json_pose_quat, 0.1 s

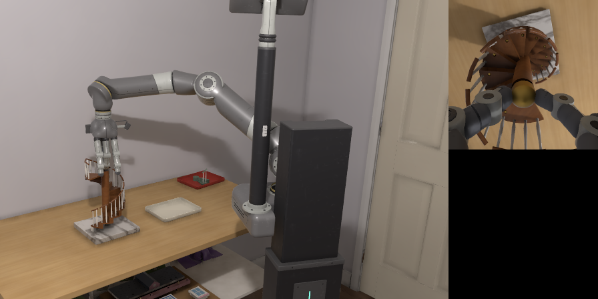R 436 601 282, 0 1 -100, -99 -15 0, 22, tips 0 -24 175, 30 95 176, 0 22 178, -30 95 176. Base. Camera -1366 643 873, 92 -26 -29, -26 -96 4
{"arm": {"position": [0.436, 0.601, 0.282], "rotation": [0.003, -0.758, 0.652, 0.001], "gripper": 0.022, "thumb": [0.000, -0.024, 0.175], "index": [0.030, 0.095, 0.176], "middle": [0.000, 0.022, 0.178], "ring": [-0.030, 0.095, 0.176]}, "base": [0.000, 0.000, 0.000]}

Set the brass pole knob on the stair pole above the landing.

{"arm": {"position": [0.437, 0.600, 0.275], "gripper": 0.008, "thumb": [0.000, -0.001, 0.166], "index": [0.030, 0.094, 0.177], "middle": [0.000, -0.013, 0.161]}}
